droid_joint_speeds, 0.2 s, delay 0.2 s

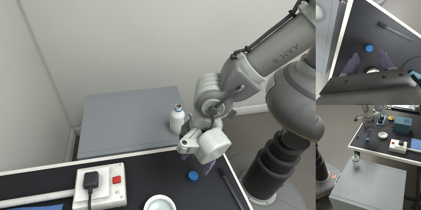R joints -90 59 -34 102 -126 -36 120, 243 448 80, 0 1 -100, -99 12 0, 56. Torso joints 211. Camera 161 749 542, 42 -61 -67, -82 -57 1

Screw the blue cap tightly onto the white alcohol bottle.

[0.00, 0.00, 0.00, 0.00, 0.00, 0.00, 0.01, 0.40, 0.000]
